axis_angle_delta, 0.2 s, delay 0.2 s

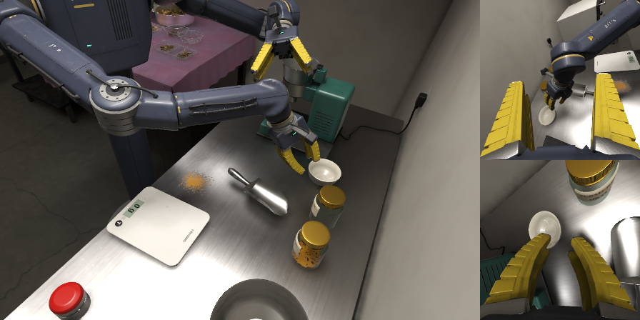R 693 278 89, 40 36 -84, -11 -89 -44, 35. L 551 276 308, 69 -66 -30, -73 -63 -28, 110. Camera 1010 -269 660, -53 49 -69, 64 77 5

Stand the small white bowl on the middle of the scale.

right position: 0.4 0.3 -0.6; rotation: 0.64 0.05 -0.77 0.7; gripper: 3.4
left position: 0.0 0.0 0.0; rotation: -0.58 -0.33 -0.74 0.1
